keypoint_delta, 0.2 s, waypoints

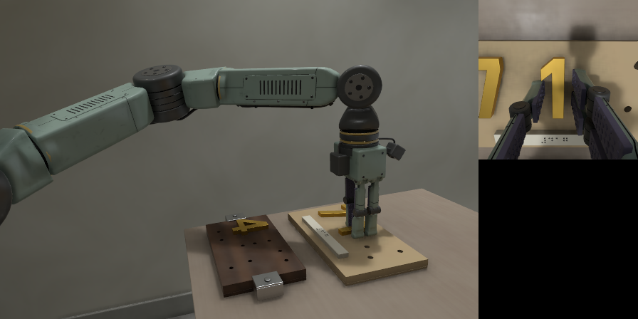R 196 286 554, 0 100 0, 22 0 -98, 29. Camera 320, -2 26 97, 100 8 0

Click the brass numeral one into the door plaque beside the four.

R500500500501500496499500505
